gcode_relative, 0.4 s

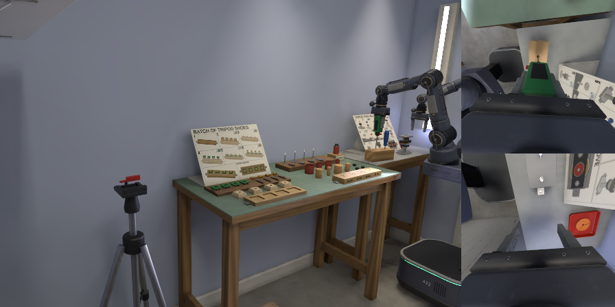R 424 -214 167, 0 0 -100, 100 0 0, 80. L 417 283 230, 0 -1 -100, 99 -17 0, 42. Base. Camera -902 2296 548, 81 -54 -23, -55 -84 2

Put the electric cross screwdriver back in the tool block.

T2 G91 G1 X-0.5 Y0.3 Z-15.9 A0.0 B0.0 C0.0 S29.6
